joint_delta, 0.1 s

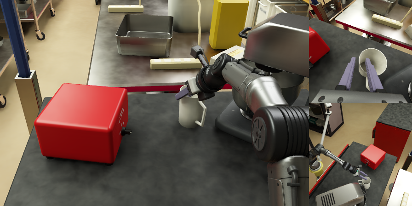R joints 9 29 6 71 28 35 140, 661 -34 118, 68 17 -71, 25 -97 0, 29. Camera -64 215 604, 81 -18 -56, -20 -98 2

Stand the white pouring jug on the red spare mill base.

R496518501487500493501497
